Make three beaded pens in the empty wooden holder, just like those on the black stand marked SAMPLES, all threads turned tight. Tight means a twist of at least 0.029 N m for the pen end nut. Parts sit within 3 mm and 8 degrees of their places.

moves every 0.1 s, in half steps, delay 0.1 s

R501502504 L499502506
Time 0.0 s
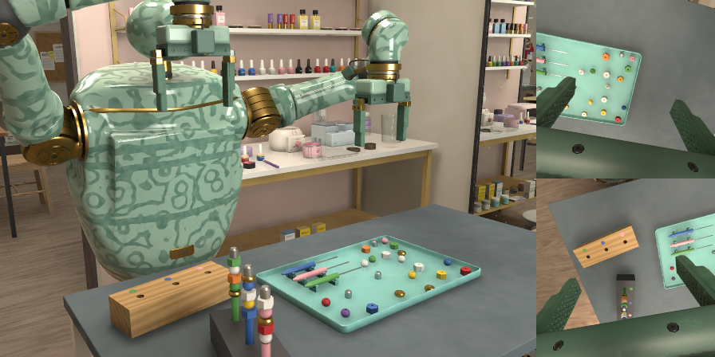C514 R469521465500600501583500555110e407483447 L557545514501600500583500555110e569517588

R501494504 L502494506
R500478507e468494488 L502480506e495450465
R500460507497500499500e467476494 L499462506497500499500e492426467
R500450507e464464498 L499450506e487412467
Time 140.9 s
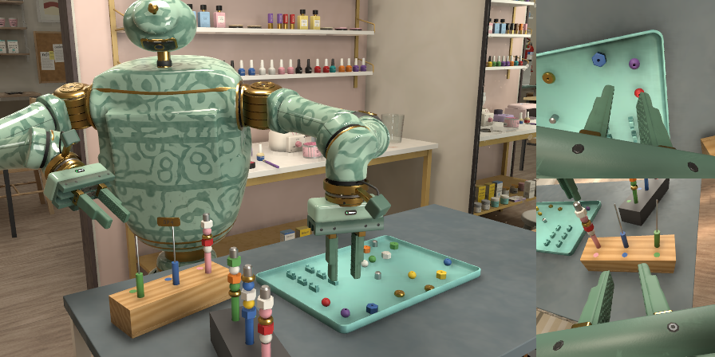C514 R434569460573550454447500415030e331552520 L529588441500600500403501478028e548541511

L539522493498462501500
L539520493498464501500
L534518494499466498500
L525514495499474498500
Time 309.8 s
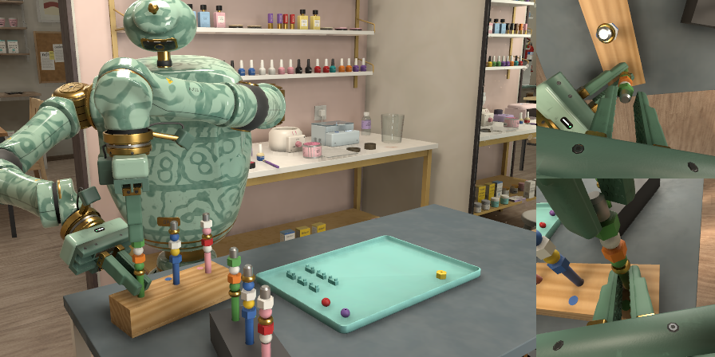C514 R450587432573550454447500415010e359558509 L448566433500600500535500406021e488525492

L499500503500392500500
L501500502500390500500
L501502502502390499500
L501502502502392499500
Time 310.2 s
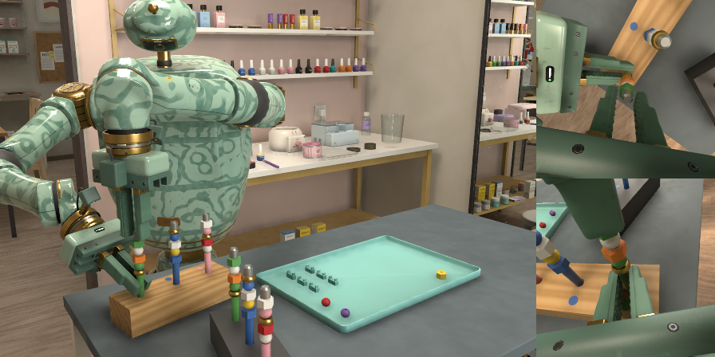C514 R450587432573550454447500415010e359558509 L448566433500600500591500459021e489523492

L499500503499392498500
L499500503499390498500e501480502
L501502502500390500500
L500502500500416500500
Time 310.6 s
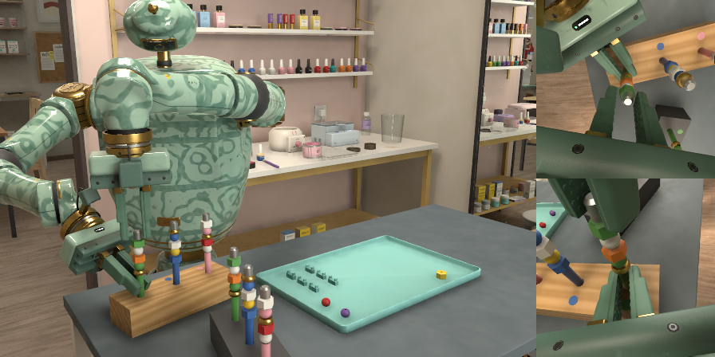C514 R450587432573550454447500415010e359558509 L448566433500600500594500535021e489521492

L499502503500456500500
L499500503500488500500
hold
hold
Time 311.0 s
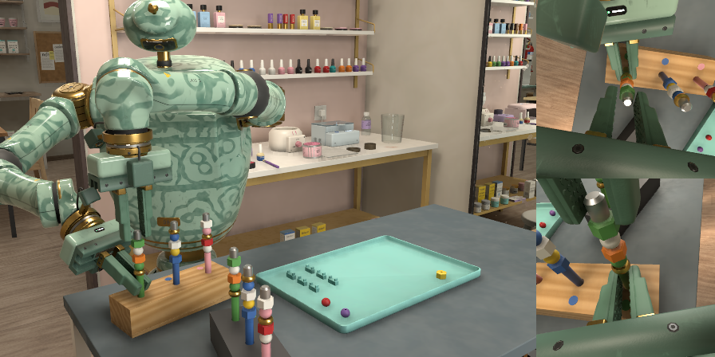C514 R450587432573550454447500415010e359558509 L448566433500600500579500561021e489519493

L501502502500500500479
hold
hold
hold
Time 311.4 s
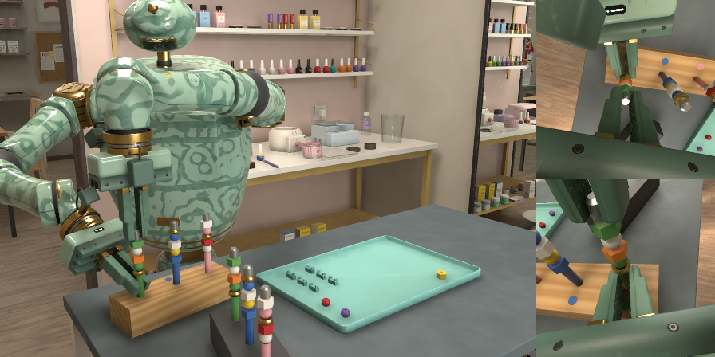C514 R450587432573550454447501415010e359558509 L448566433500600500579500561011e489519493

L498502501500524500500
L498502501500566500500
L498502501498596501500
L501502502498608501500e503504498
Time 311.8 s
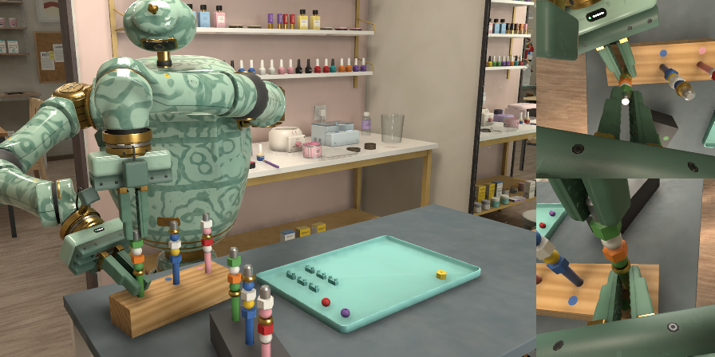C514 R450587432573550454447501415010e359558509 L448566433500600500594500535011e488520493

L501502502499608503500
L500502500501608502500
L500502500500610500500
L498502501498608501500
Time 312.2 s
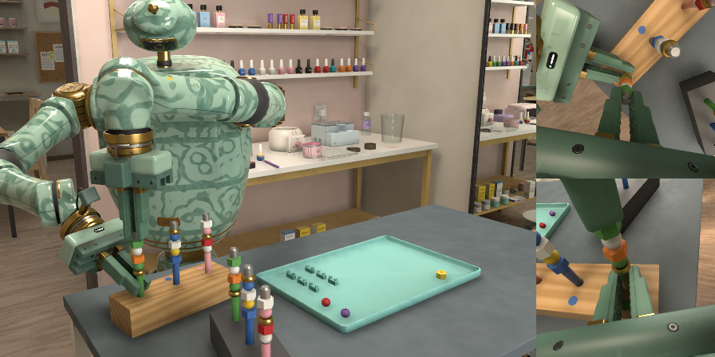C514 R450587432573550454447501415010e359558509 L448566433500600501591501460011e489523492

L501502502498608501500
L501502502498608501500e499500498
L500502500498610501500
L500502500498608501500
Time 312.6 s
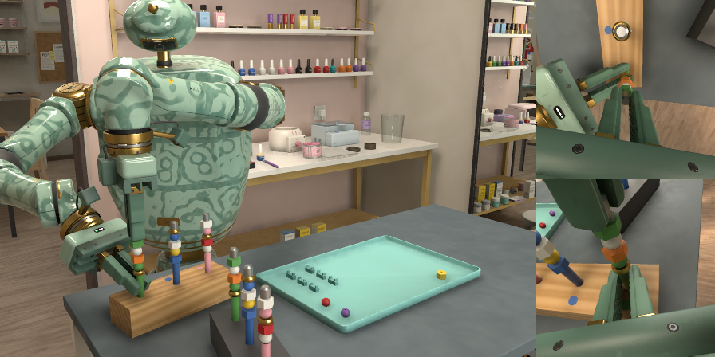C514 R450587432573550454447501415010e359558509 L448566433500600500537500407011e489525492

L500502500498610501500
L500502500498608501500
L498502501498606501500
L498502501498608501500
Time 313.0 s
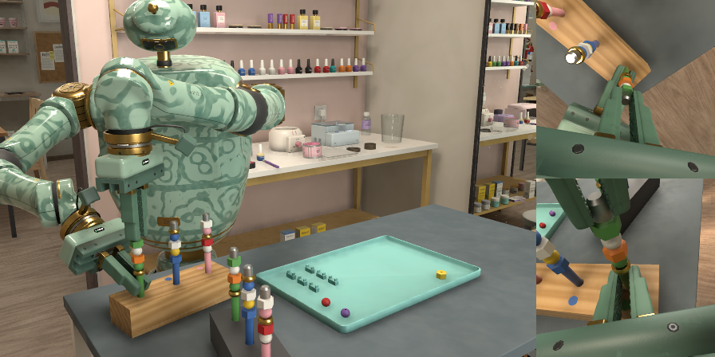C514 R450587432573550454447501415010e359558509 L448566433500600500460500408011e488527492

L498502501498608501500
L500502500498610501500
L500502500498610501500
L500502500500608500500e495498503
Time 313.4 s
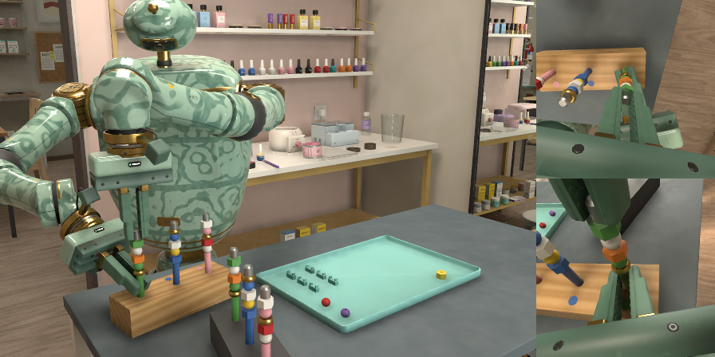C514 R450587432573550454447501415010e359558509 L448566433500600500407500462011e487529492

L500502500500608500500
L500502500498608501500
L500502500499608503500
L500502500499610503500
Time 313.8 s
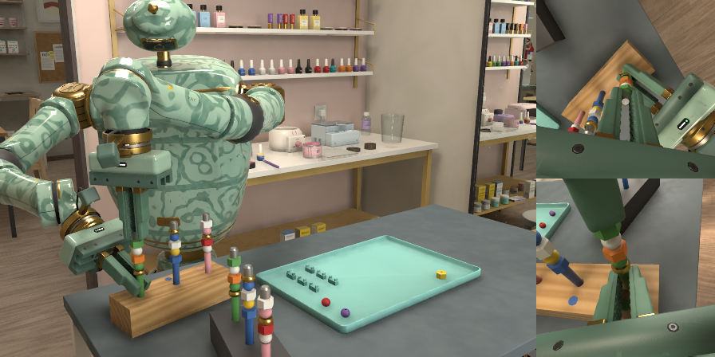C514 R450587432573550454447501415010e359558509 L448566433500600500407500538011e486531492

L500502500498608501500
L500502500498608501500
L501502502500584500510
L501502502500544500500
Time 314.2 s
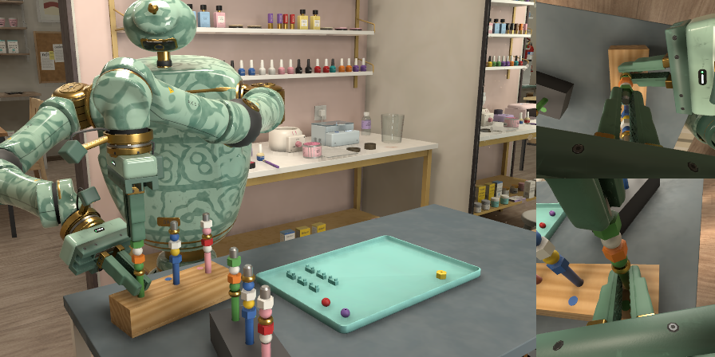C514 R450587432573550454447501415010e359558509 L448566433500600500460500591011e485533492

hold
hold
L498502501500476500500
L498502501500432500500
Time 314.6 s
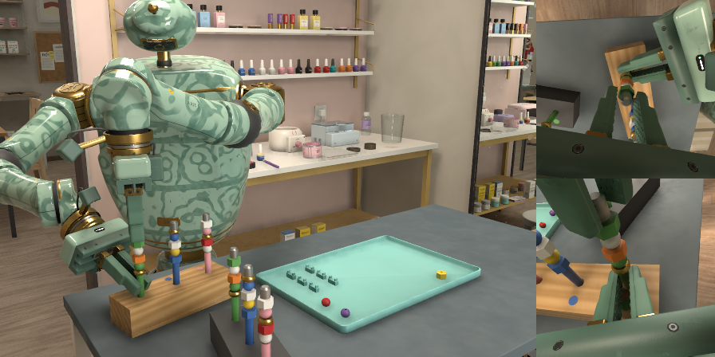C514 R450587432573550454447500415010e359558509 L448566433500600500468500595021e485533492

L500500500499398498500
L501500502499386498500e509482499
L501502502499384498500
L501502502500386500500
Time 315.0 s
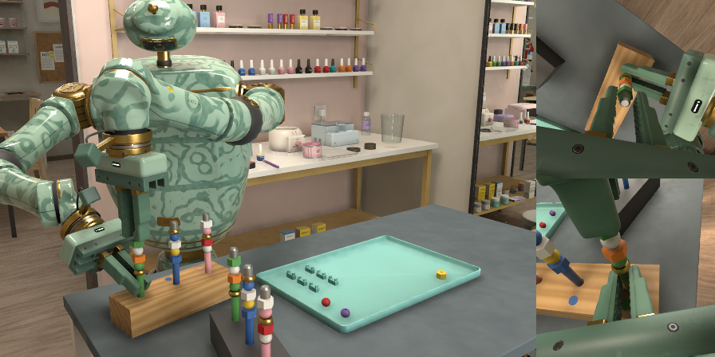C514 R450587432573550454447500415010e359558509 L448566433500600500414500551021e486532492

L498500501500386500500
L499500503500386500500
L499502503500386500500
L501502502499386498500
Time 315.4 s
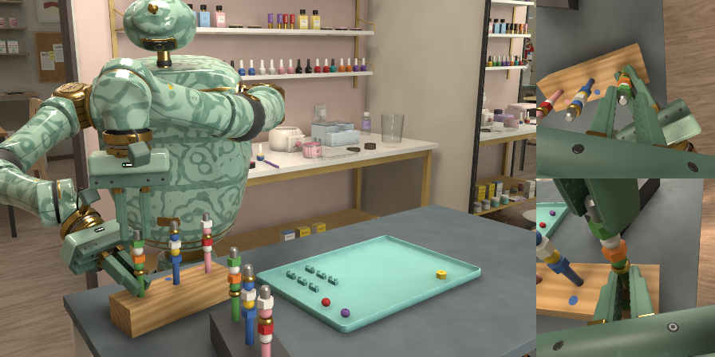C514 R450587432573550454447500415010e359558509 L448566433500600500404500472021e487530492

L500500500500386500500
L499500503500384500500
L499502503502384499500
L501502502502386499500e498476501
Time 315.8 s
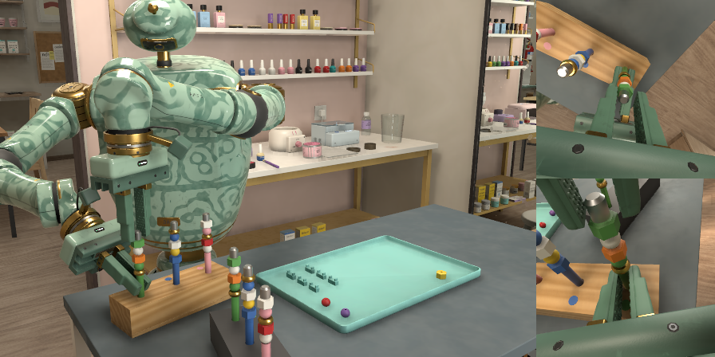C514 R450587432573550454447500415010e359558509 L448566433500600500455499410021e488528492

L498500501500386500500
L501500502499384498500
L501500502502386499500
L501502502502384499500
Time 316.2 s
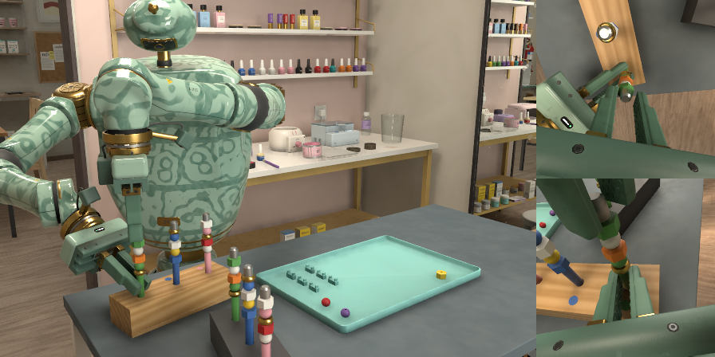C514 R450587432573550454447500415010e359558509 L448566433500600500535499406021e489525492

L499502503500384500500
L499500503499386498500
L501500502500386500500
L499502503500386500500
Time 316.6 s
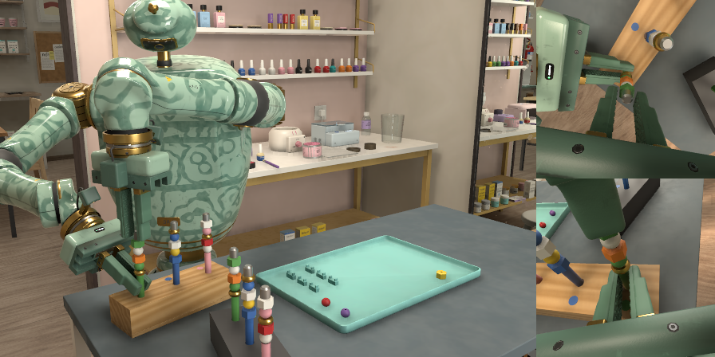C514 R450587432573550454447500415010e359558509 L448566433500600500593500463021e489523492

L501502502500386500500e501478502
L499500503502386499500
L499500503502386499500
L499502503499386498500
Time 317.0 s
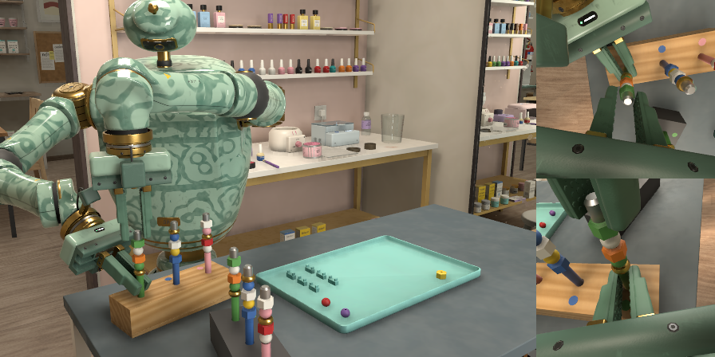C514 R450587432573550454447500415010e359558509 L448566433500600500591500542021e489520493

L501502502499384498500
L501500502500386500500
L501500502500410500500
L498502501500456500500
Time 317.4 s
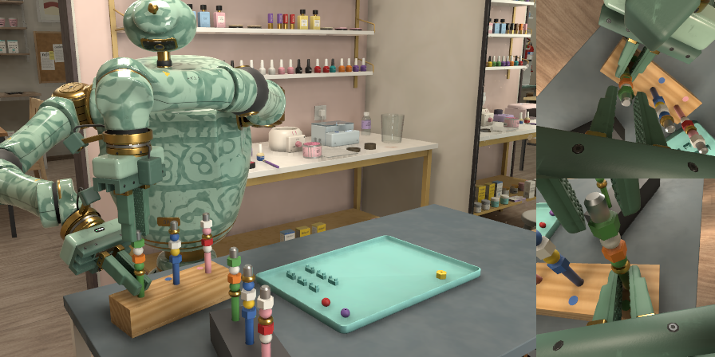C514 R450587432573550454447500415010e359558509 L448566433500600500531500595021e489518493

L500502500500488500500
hold
hold
L499500503500500500479
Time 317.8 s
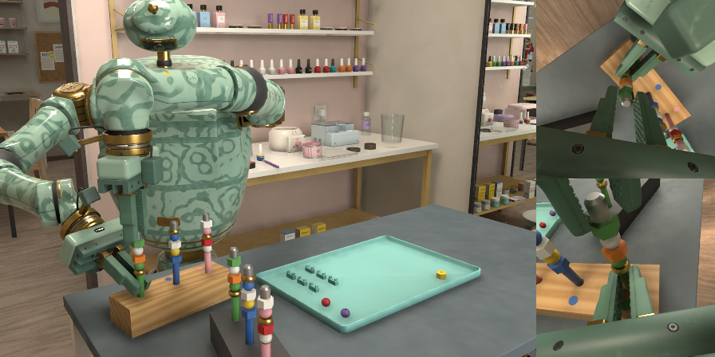C514 R450587432573550454447500415010e359558509 L448566432500600500520500598021e488518493

hold
hold
hold
L501502502500524500500
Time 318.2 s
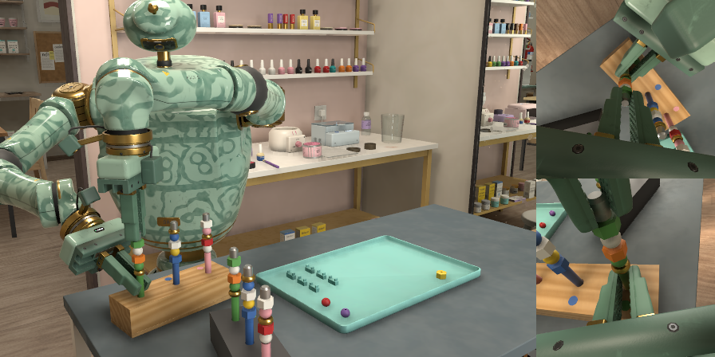C514 R450587432573550454447501415010e359558509 L448566433500600500520500598011e488518493

L501502502498566501500
L501502502498598501500e504500499
L501502502498610501500
L500502500500612500500
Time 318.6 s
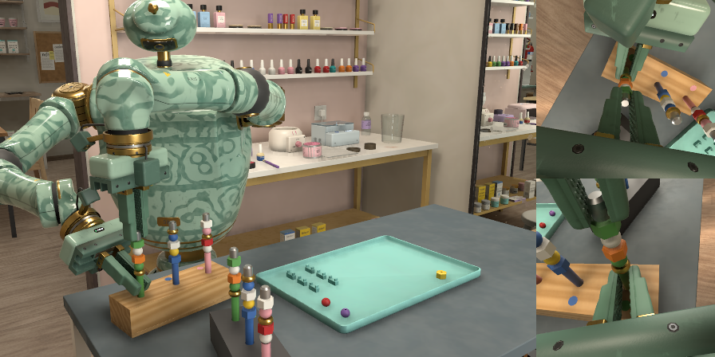C514 R450587432573550454447501415010e359558509 L448566433500600500564500577011e489518493

L500502500500610500500
L500502500498608501500
L501500502498610501500
L501502502500610500500
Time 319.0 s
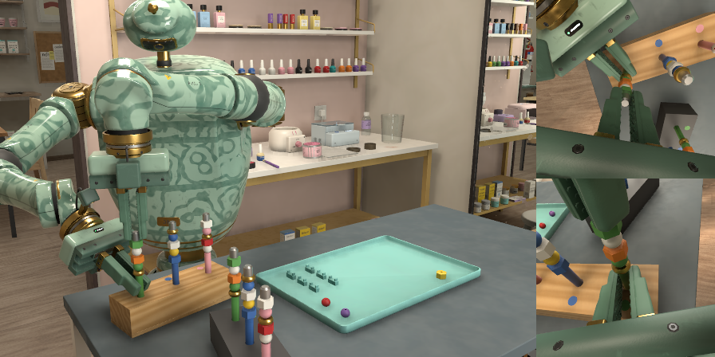C514 R450587432573550454447501415010e359558509 L448566433500600500600500508011e489521492

L500502500500610500500
L500502500498610501500e496500498
L500502500499610503500
L500500500498610501500
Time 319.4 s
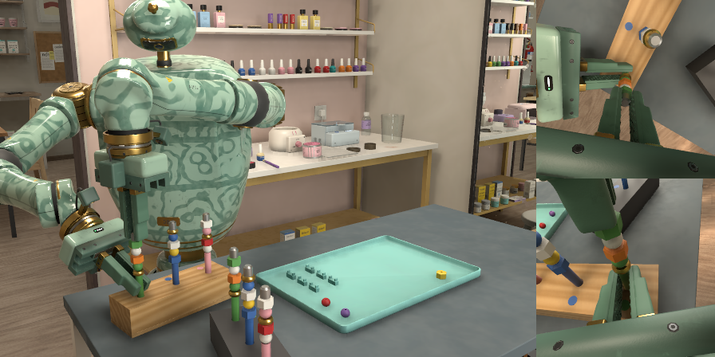C514 R450587432573550454447501415010e359558509 L448566433500600500575500434011e489523492

L498502501498610501500
L498502501498610501500
L498502501500610500500
L500502500498612501500
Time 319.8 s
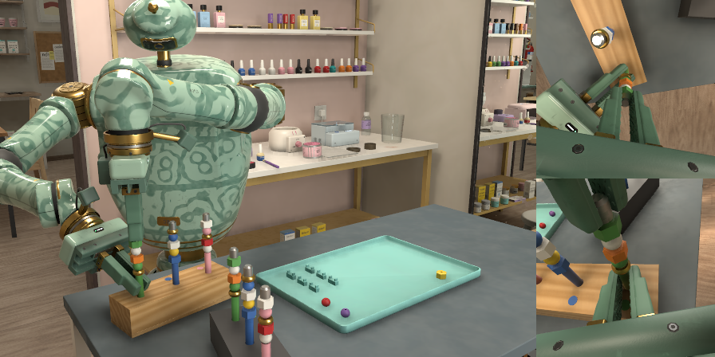C514 R450587432573550454447501415010e359558509 L448566433500600500506500400011e489526492

L498502501498610501500
L500502500498610501500
L498502501498612501500
L498502501500610500500
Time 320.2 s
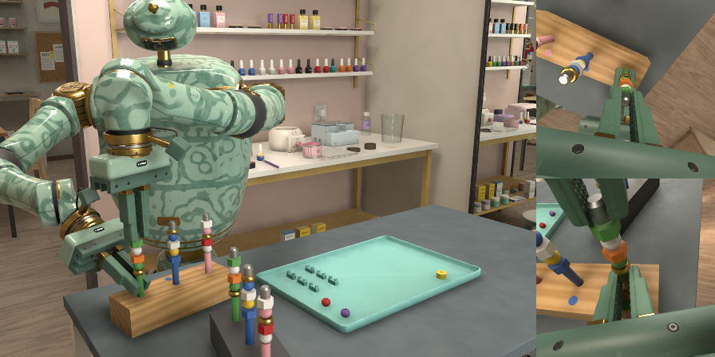C514 R450587432573550454447501415010e359558509 L448566433500600500433500426011e487528492

L498502501500612500500e497498502
L498502501501612502500
L501502502499610503500
L501502502499610503500
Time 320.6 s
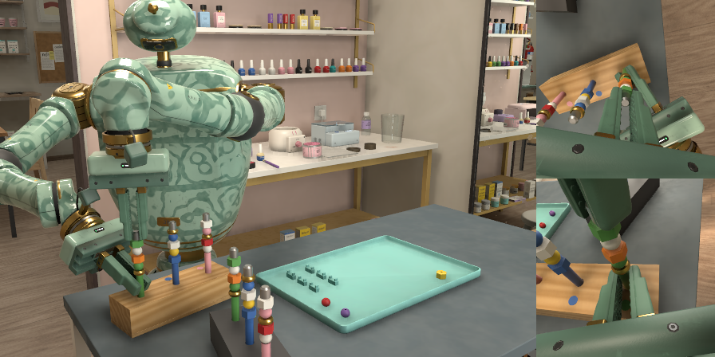C514 R450587432573550454447501415010e359558509 L448566433500600500400500495011e487529492

R501500502498500501497 L501502502498612501500
L500502500500586500500
L500502500500546500500
hold
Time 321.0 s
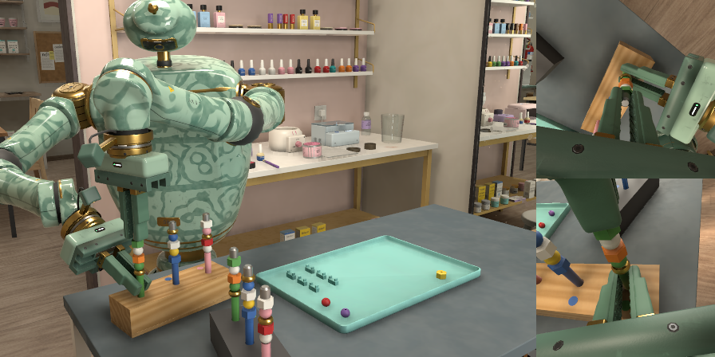C514 R450587432573550454446500416010e359558509 L448566433500600500419500559011e486532492

hold
hold
hold
R500500500500498500520
hold
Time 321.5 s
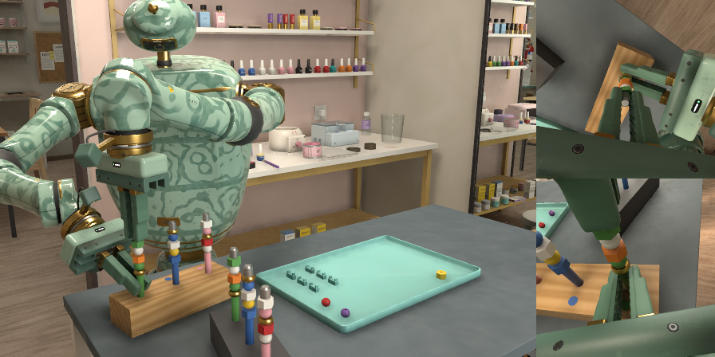C514 R450587432573550454447500415010e359558509 L448566433500600500421500561011e486532492

hold
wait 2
L498502501
L496502501500514500500
L496502501500540500500
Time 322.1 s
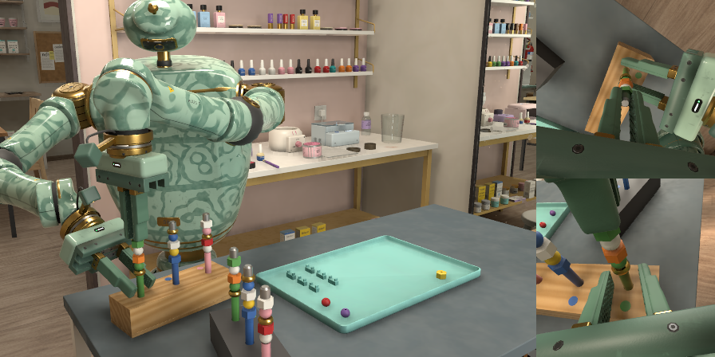C514 R450587432573550455447500415030e359558509 L448566433500600500421500561011e486532492

L498502501500558500500
R499502503 L499502503498564501500
L499502503498550501500
L501502502500526500500
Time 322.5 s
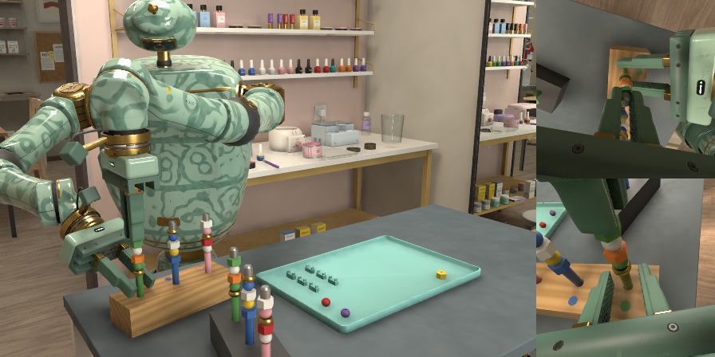C514 R450587432573550454447500415030e359558509 L447566433500600500447500585011e485532492

R500502500
hold
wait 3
L500502500
hold
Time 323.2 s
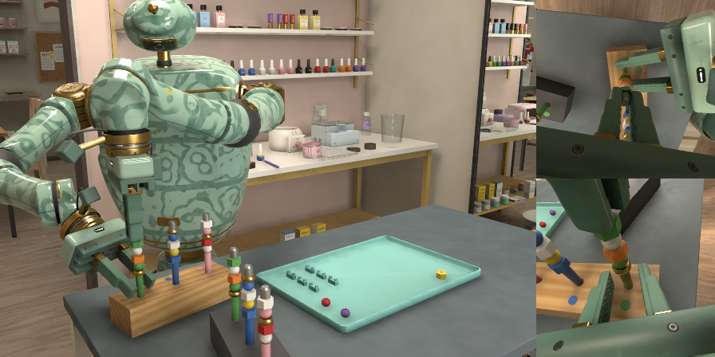C514 R450587432573550454447500415030e359558509 L447566433500600500457500590011e485533492

hold
L500502500500500500519
hold
hold
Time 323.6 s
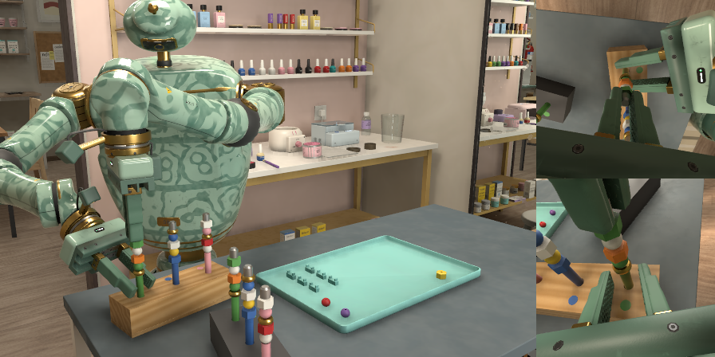C514 R450587432573550455447500415030e359558509 L447566433500600500457500590011e484532492

hold
hold
hold
R488492508 L499488503
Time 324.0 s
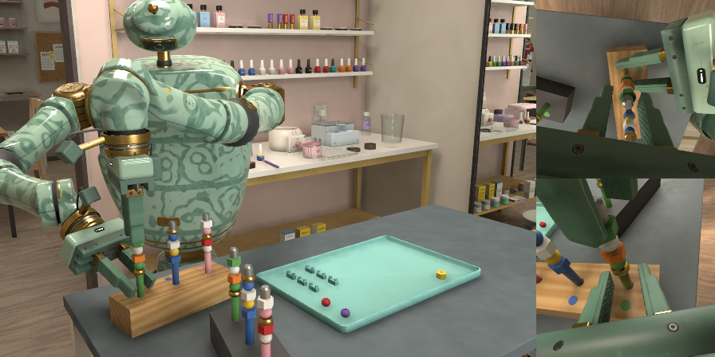C514 R450587432573550455447500415030e359558509 L447566433500600500457500590030e484532492

R474482518 L502474506
R453470530 L507456522
R439460539 L520446540498500501504e566478494
R434454542 L533456562e609470496
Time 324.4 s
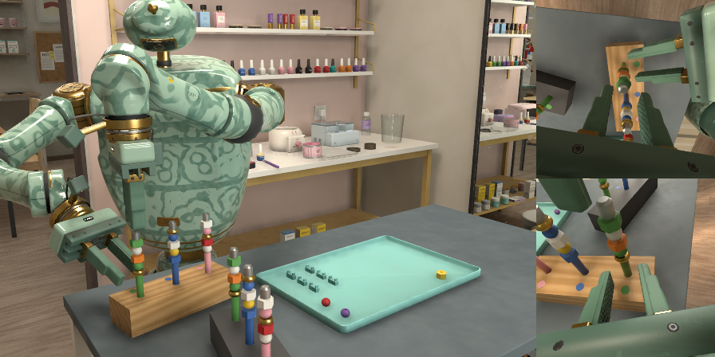C514 R443582436573550454447500415030e352557510 L448560435500600500457500590030e486531492

R433454543 L542472583e626460504
R431456544 L545488595e621466514
R434456542 L546490597504500499504e604468521
R448464533 L546488597e594460528
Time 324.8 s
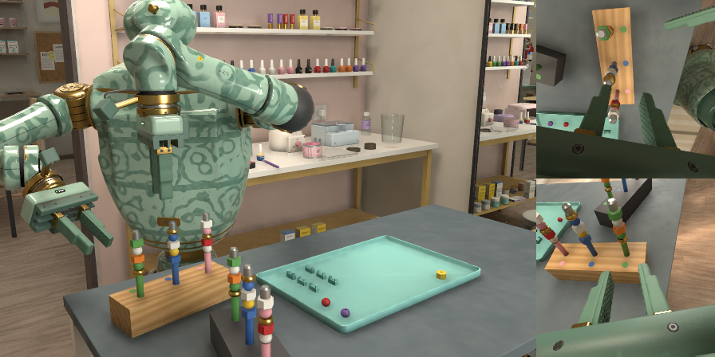C514 R429573445573550454447500415030e336552517 L457554452500600498457501590038e510526493

R465476524 L545488595e586458534
R482488512 L545488591
L539490582
R499502503 L529494565
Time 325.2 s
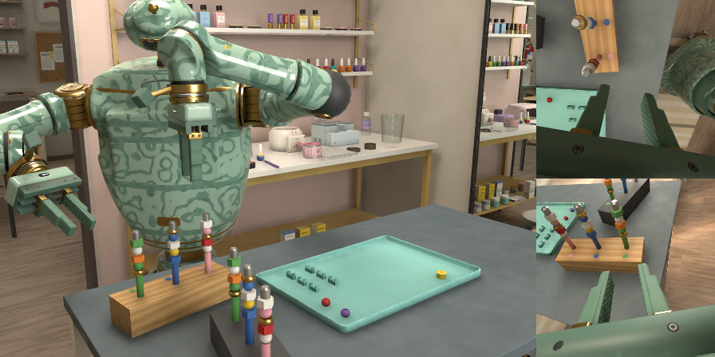C514 R423568449573550454447500415030e328549521 L466551470500600499457501590038e528520499

L518498541503500501503
L509498520
hold
hold
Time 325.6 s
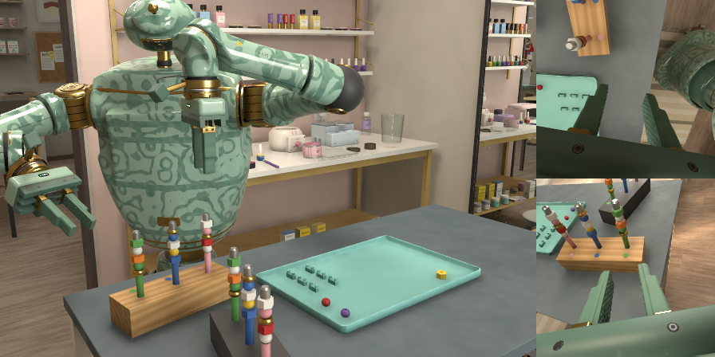C514 R423568449573550455447500415030e328549522 L469550477500600500457500590041e535518503

hold
L499502503
hold
hold
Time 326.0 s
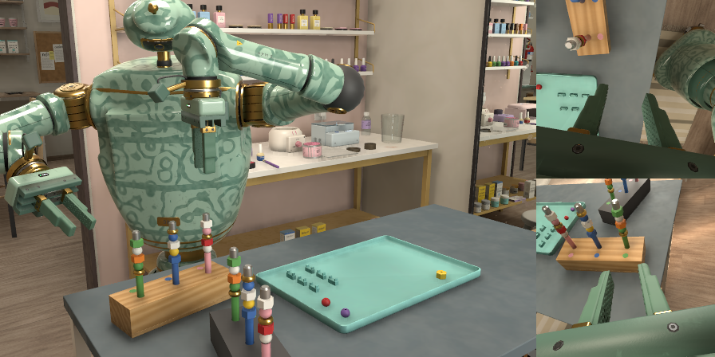C514 R423568449573551455447500415030e328549522 L469550477500600500457500590041e535518503

hold
hold
hold
hold
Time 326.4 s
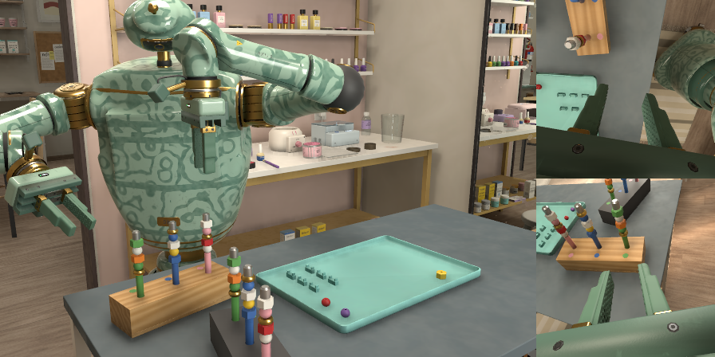C514 R423568449573551455447500415030e328549522 L469550477500600500457500590041e535518503

done
